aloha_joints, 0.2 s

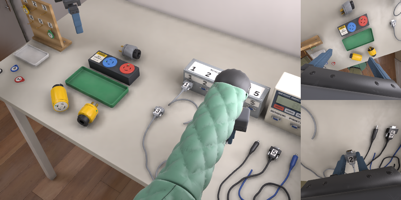R joints 82 30 -90 72 84 -83 -10, 959 -169 872, 1 0 -100, 80 -60 1, 31. L joints 85 60 -76 119 92 -100 59, 668 296 1068, 0 0 -100, 0 -100 0, 110. Torso joints 662. Camera 608 -632 1659, 20 64 -74, 94 -35 -5
[1.488, 1.054, -1.323, 2.079, 1.613, -1.740, 1.023, 1.00, 1.438, 0.515, -1.579, 1.249, 1.469, -1.453, -0.183, 0.28, 0.662]

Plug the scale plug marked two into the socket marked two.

[1.488, 1.052, -1.323, 2.077, 1.613, -1.741, 1.023, 1.00, 1.449, 0.520, -1.570, 1.260, 1.478, -1.475, -0.209, 0.00, 0.661]
